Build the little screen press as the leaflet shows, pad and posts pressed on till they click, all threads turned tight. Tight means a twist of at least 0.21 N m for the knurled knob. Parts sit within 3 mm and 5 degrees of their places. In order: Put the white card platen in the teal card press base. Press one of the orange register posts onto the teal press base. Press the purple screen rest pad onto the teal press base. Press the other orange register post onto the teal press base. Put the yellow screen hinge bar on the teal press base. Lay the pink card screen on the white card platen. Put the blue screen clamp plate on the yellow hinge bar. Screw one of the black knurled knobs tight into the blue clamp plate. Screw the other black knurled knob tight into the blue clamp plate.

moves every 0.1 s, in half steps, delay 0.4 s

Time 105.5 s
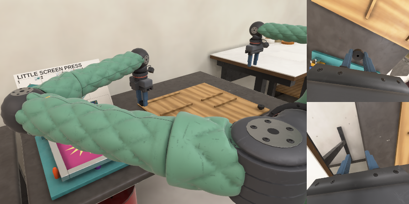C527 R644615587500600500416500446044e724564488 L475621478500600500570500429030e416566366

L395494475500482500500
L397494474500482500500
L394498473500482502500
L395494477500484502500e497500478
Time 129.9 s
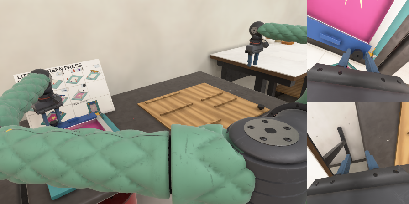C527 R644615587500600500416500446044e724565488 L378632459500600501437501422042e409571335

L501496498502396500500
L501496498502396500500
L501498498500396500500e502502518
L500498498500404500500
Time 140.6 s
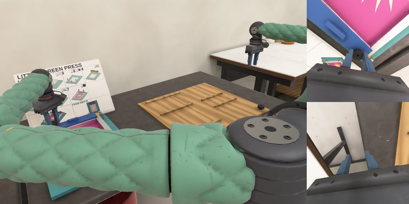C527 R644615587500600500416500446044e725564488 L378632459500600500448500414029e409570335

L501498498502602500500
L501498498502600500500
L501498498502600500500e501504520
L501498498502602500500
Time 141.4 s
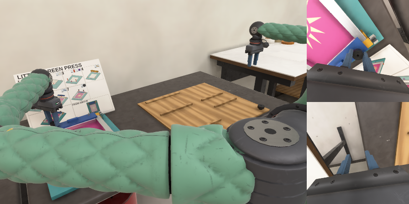C527 R644615587500600500416500446044e725565488 L378632459500600500412500547029e409571335

L499498496500562500500
hold
hold
L501498498
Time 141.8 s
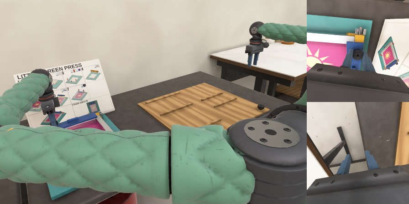C527 R644615587500600500416500446044e725565488 L378632459500600500466500594029e409570336

L501498498500504500519
hold
hold
hold
L501494498500500500500
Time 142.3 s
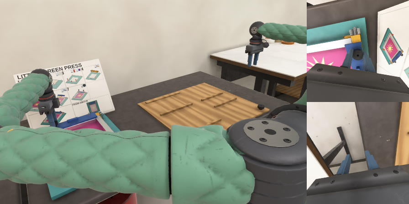C527 R644615587500600500416500446044e725565488 L378632459500600500482500598028e409571336

L506474499500496500500
L517456502500492500500e501486518
L552462510500484500500e502486518
L586480515500478500500e502498516
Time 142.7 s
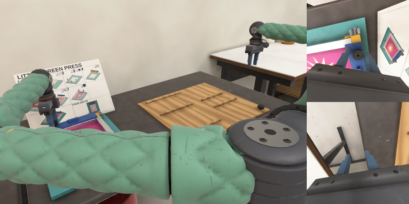C527 R644615587500600500416500446044e724565488 L378633459500600500483500599047e409571335

L604494519500476500500e503502520
L604496519500474498500e503502522
L604498519500476498500e503506530
L606498519500476500500e504506534
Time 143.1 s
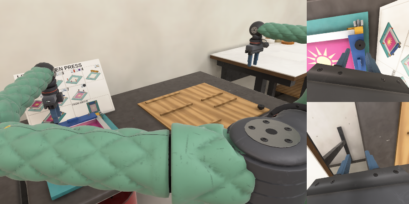C527 R644615587500600500416500446044e725565488 L386626460500600500475500597047e409568335

L603498517500476500500e505504536
L605498517500476498500e506504542
L604498519501476498500e507504544
L604498519501476498500e508506549
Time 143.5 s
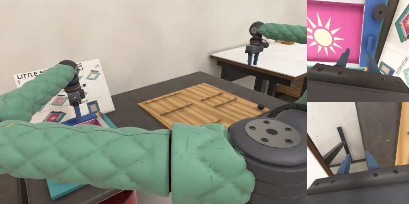C527 R644615587500600500416500446044e724565488 L408626465500600500457500590047e409568337

L605498517500476500500e509506551
L603498517500476500500e512504555
Re484502510 L601498518500476498500e512502557
L603498517500476498500e516502564
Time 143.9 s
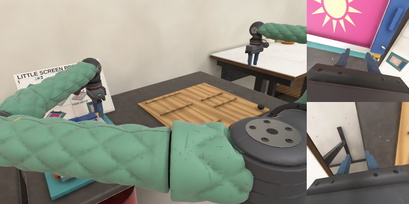C527 R644615587500600500416500446044e724565488 L431626469500600500441500581047e410568342

L601496518500478500500
L604496519502478500500
L603498517501476498500
L603498517500476498500e524506570
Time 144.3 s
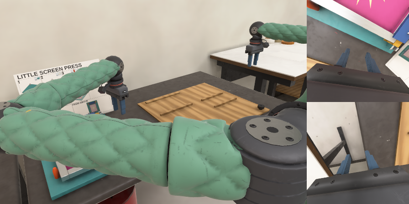C527 R644615587500600500416500446044e724564488 L454626472500600500427500569047e412567351

L604498519500476500500e530498579
L604498519500476500500e532500579
L605498517500476498500e534504576
L603496517500476498500
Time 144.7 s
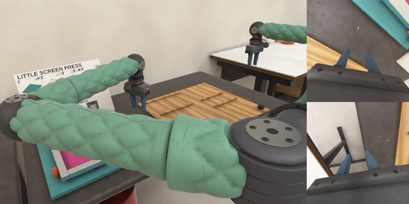C527 R644615587500600500416500446044e724564488 L477626476500600500416500555047e415568363

L601496518502476500500
L606496519502476500500
L606498519500476500500
L603498517500476500500e553504581
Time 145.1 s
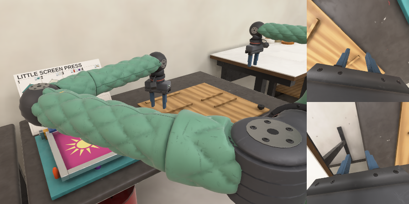C527 R644615587500600500416500446044e724565488 L499626480500600500408500539047e422567378

L603498517500476500500e557500580
L601496518501478498500e558506576
L603496517501476498500e562510575
L603496517500476500500e569508578
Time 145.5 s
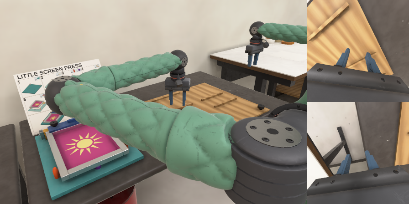C527 R644615587500600500416500446044e724565488 L522626485500600500402500521047e431568393

L603498517500476500500e570508573
L604496519502476500500e571506569
L603498517502476500500e577510569
Re484498510 L601496518500478500500e581508566
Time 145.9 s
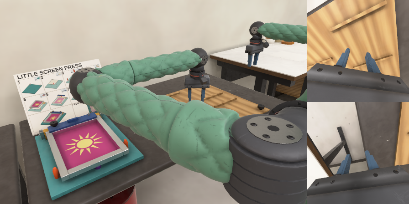C527 R644615587500600500416500446044e724564488 L545626488500600500400500503047e443567409

L601498518500478498500e584510563
Re484512510 L603498517501476498500e585510561
L603494517502476500500e588504556
L605498517500476500500e597508556
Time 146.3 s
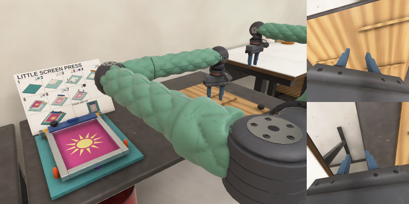C527 R644615587500600500416500446044e724564488 L568626492500600500401500485047e459567423

L601496518500476500500
L603496517502476500500
L601496518502476500500
L603500517502476500500e600512539
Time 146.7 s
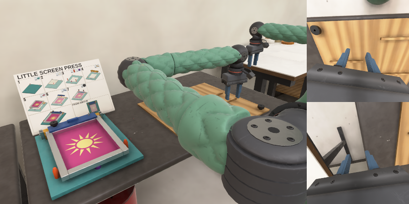C527 R644615587500600500416500446044e724564488 L590626496500600500405500468047e476567435

L597512517502478500500e597514533
L584526514502480500500e587520526
L555540507500488498500e560530516
L521538501501496498500e529532507
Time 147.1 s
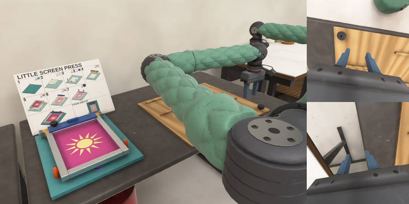C527 R644615587500600500416500446044e724565488 L613626500500600500413500451047e496567444

L502524500
hold
L499498496
hold
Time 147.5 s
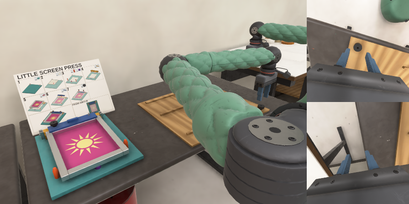C527 R644615587500600500416500446044e724565488 L628633503500600500419500441047e513570449

hold
hold
hold
L499494496
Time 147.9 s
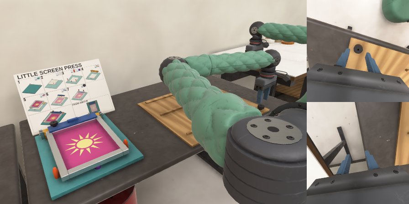C527 R644615587500600500416500446044e724564488 L628635503500600501419501441047e513572449

hold
hold
hold
L500514498498500500500
L499528496
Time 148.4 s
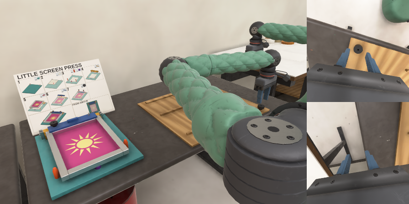C527 R644615587500600500416500446044e724564488 L628635503501600501419501441047e513572449

L499536496
L498532499
L500526498
L499518496
L499508496
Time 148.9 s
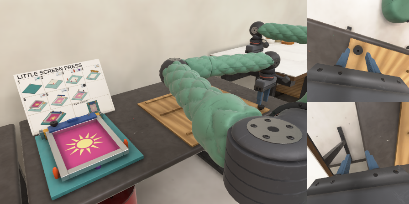C527 R644615587500600500416500446044e724564488 L628638503500600500419500441047e513574449

hold
hold
L500496498500500502460
L500496498500500502460
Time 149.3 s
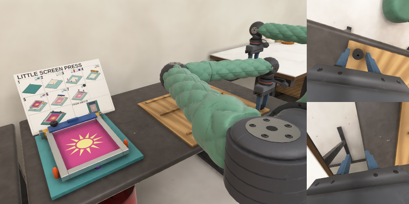C527 R644615587500600500416500446044e724564488 L628645503500600500419500441047e514578449

L500496498500502500460
L500498498500500500469
L500492498
L499472496
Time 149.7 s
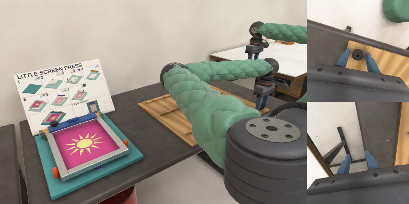C527 R644615587500600500416500446044e724564488 L628645503499600500419499441042e514578449

L497446497500498500500e507478502
L486422495500486500500e494462500
L469408493502474500500e476458496
L437426489500468500500e449476486
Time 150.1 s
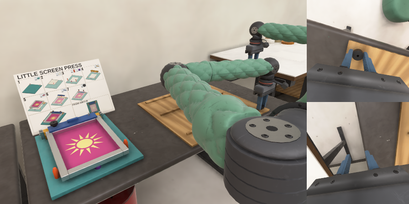C527 R644615587500600500416500446044e724564488 L628644503499600500419499441031e514577449

L411448489500468500500e431484478
L396474487500468498500e421494472
Re486506510 L393488486498472500500
L393492486498474500500e419506465
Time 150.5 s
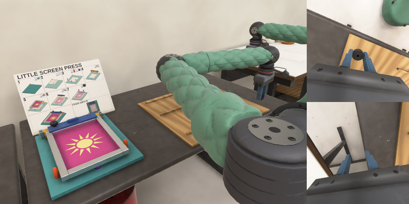C527 R644615587500600500416500446044e724565488 L623628502500600501428500431031e510569449

L397492483500472500500e420514462
L394500481500472500500e424514459
L391492486500472502500
L393496486498474500500
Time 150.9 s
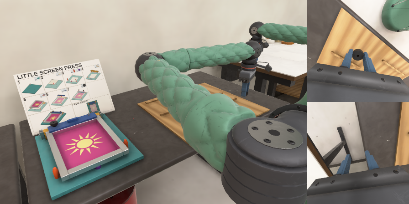C527 R644615587500600500416500446044e724565488 L601623500500600500445500417031e491565442

L391490486500474500500
L391494484500472500500e431504447
Re484502510 L393494484500472502500e438500450
L393494486499474502500e442502449
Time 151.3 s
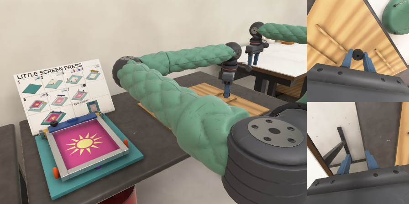C527 R644615587500600500416500446044e724565488 L578623498500600500464500407031e472565433

L393492486500474500500e443502446
L393496484500474500500e445510444
L393492484500472500500e446506441
L393496484500472500500e453504444
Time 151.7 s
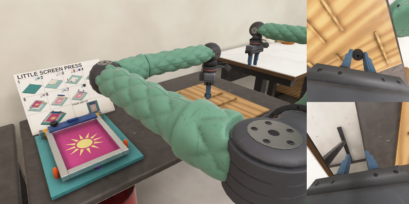C527 R644615587500600500416500446044e724565488 L554622495500600500483500401031e455565421

L393494486500474500500
L393492486500474500500
L391490486500472500500
L393494484500472502500e466502449
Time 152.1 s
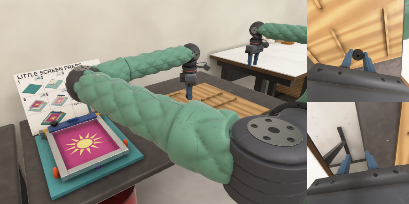C527 R644615587500600500416500446044e724564488 L531621493500600500504500400031e441565407

L395496483500474502500e468500448
L395494485500474500500e474502453
L391496486500472500500e476506454
L391492486500472500500
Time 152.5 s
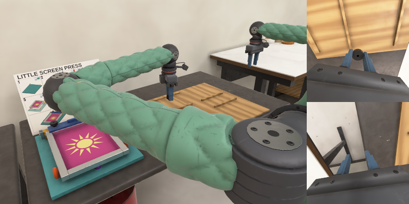C527 R644615587500600500416500446044e724565488 L508621491500600500524500403031e430565393

L395492485500474500500
L390494482500472502500
L393494484500472502500e484502463
L391494484500474500500e488498468
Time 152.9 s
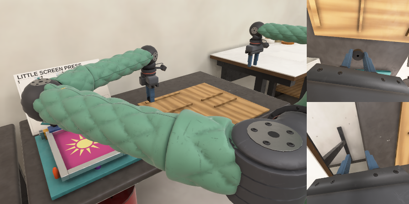C527 R644615587500600500416500446044e724565488 L485620489500600500543500410031e423564379

Re484498510 L393494486500474500500
L393494486500472502500
L395492485500472502500
L395498483500474500500
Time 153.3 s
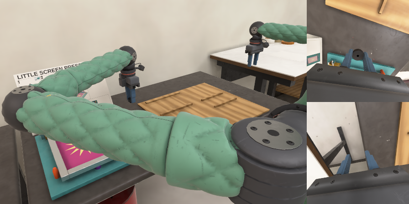C527 R644615587500600500416500446044e725565488 L461619486500600500561500421031e417565368

L391494484500474500500
L393494486500474502500
L397496485500474502500e499504496
L420508487502480501500e500504500
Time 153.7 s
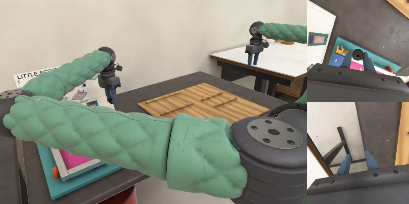C527 R644615587500600500416500446044e725564488 L438619484500600499576500435031e414564360

L451518492502488501500
L476514494500494502500
L491504496
hold
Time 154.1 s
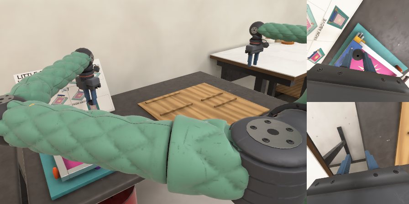C527 R644615587500600500416500446044e725564488 L415619481500600499587500450031e413565355

hold
hold
hold
hold
hold
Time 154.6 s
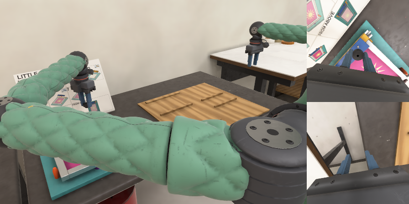C527 R644615587500600500416500446044e725564488 L411621481499600500589501454031e412565353

hold
L502516500
L502532500
L500534498
L500524498
L500518498
L500516498
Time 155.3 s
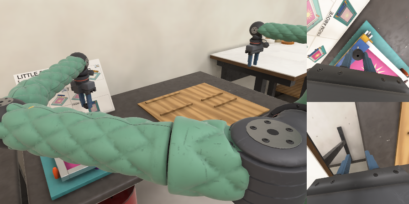C527 R644615587500600500416500446044e725564488 L411624481499600500589501454031e412566354

L500514498
L500512498
L499506496
hold
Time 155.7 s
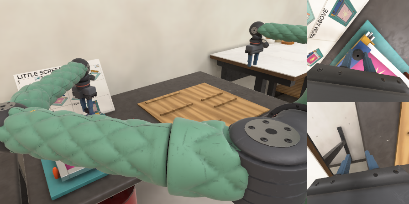C527 R644615587500600500416500446044e725564488 L411630481499600500589501454031e413569354

hold
L500502498500544500500e504500517
L500502498500588500500
L500502498502608500500
L500502498502608500500e503506512
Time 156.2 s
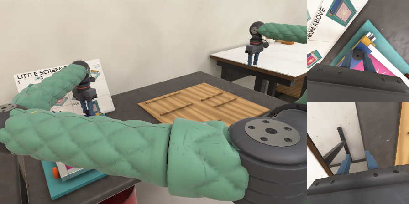C527 R644615587500600500416500446044e725564488 L411632481499600500589501454031e413570354

L500502498500610500500
L500502498500610500500
L500502498502608500500e503508514
L500502498502610500500
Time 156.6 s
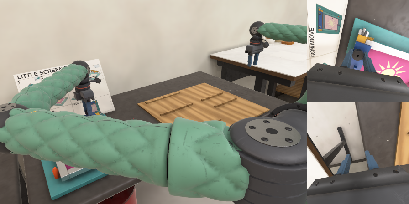C527 R644615587500600500416500446044e724564488 L411632481500600500555500416031e413570354

L500502498502608500500
L500502498502610500500e503504514
L500502498502608500500
L500502498502608500500
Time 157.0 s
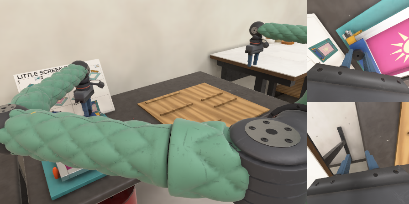C527 R644615587500600500416500446044e724564488 L411632481500600501476501403031e412570354

L500502498502610500500e504510516
L500502498501610498500
L501502498501608498500e504508517
L501502498502608500500
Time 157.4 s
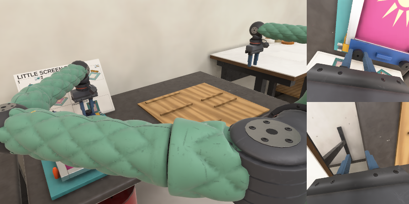C527 R644615587500600500416500446044e724564488 L411632481500600500414501449031e412570354

L501502498502610500500e504506516
L501502498500608498500
L501502498500608500500e505504519
L501502498502612500500
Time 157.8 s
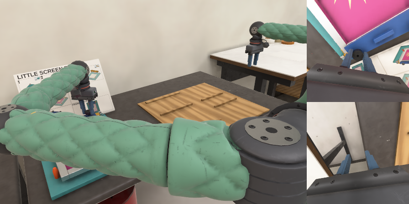C527 R644615587500600500416500446044e724564488 L411632481501600500404501527031e413570354

L501502498500610500500
L501502498500608500500e505504519
L501502498501608498500
L501502498502610500500
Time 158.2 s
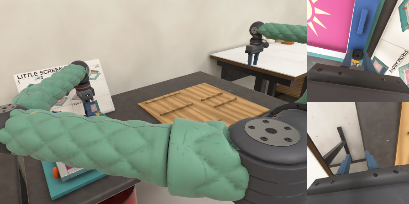C527 R644615587500600500416500446044e724564488 L411632481501600500453501588031e413570354

L501502498502610500500e504508516
L501502498500612500500
L501502498502610500500e503502514
L500502498501600498500
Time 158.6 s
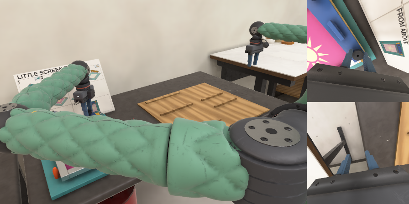C527 R644615587500600500416500446044e724564488 L411632481501600499531501595031e413570355

L499502496500564500500
L499502496500526500500
hold
hold
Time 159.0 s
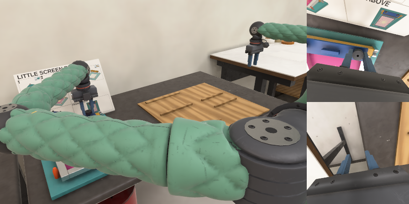C527 R644615587500600500416500446044e724564488 L411632481500600499590500543031e413570354

L500502498500500500511
hold
hold
hold
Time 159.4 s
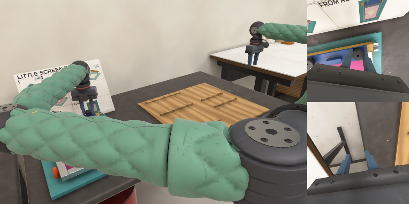C527 R644615587500600500416500446044e724564488 L411632481500600499599500515031e413570354

L501496496500492500500
L501494496500456500500
L501496498500416500500e504502517
L500498498500396500500
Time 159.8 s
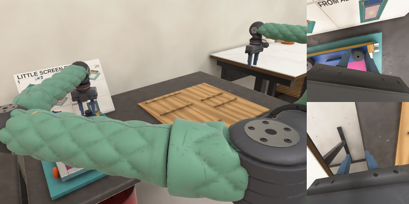C527 R644615587500600500416500446044e724564488 L411633481500600499599500515042e413570354

L500496498500396500500
L500498498500394500500e504504517
L500498498500394500500
L501496498500394500500
